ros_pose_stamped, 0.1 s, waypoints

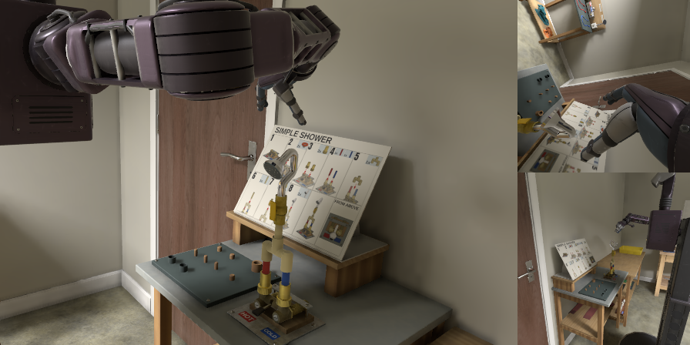R 409 -237 441, 55 25 -80, -15 97 20, 81, tips 12 -10 103, 20 89 104, 5 90 105, -8 34 55, -18 33 50. Base. Camera -124 -842 513, 61 76 -23, 79 -62 6
pose: {position: {x: 0.4093, y: -0.2369, z: 0.4414}, orientation: {x: -0.044, y: 0.948, z: 0.119, w: 0.293}}
gripper: {position: 0.0806}
thumb: {thumb_x: 0.0123, thumb_y: -0.0104, thumb_z: 0.1032}
index: {index_x: 0.0197, index_y: 0.0886, index_z: 0.1045}
middle: {middle_x: 0.0054, middle_y: 0.0896, middle_z: 0.1053}
ring: {ring_x: -0.0083, ring_y: 0.0340, ring_z: 0.0553}
little: {little_x: -0.0181, little_y: 0.0325, little_z: 0.0505}
base: {forward: 0.0000, left: 0.0000, turn_left: 0.000}

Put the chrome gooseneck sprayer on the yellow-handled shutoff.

pose: {position: {x: 0.4091, y: -0.2373, z: 0.4441}, orientation: {x: -0.045, y: 0.948, z: 0.121, w: 0.292}}
thumb: {thumb_x: 0.0123, thumb_y: -0.0106, thumb_z: 0.1036}
index: {index_x: 0.0200, index_y: 0.0888, index_z: 0.1042}
middle: {middle_x: 0.0054, middle_y: 0.0898, middle_z: 0.1053}
ring: {ring_x: -0.0084, ring_y: 0.0338, ring_z: 0.0549}
little: {little_x: -0.0179, little_y: 0.0325, little_z: 0.0505}
base: {forward: 0.0002, left: -0.0005, turn_left: 0.000}
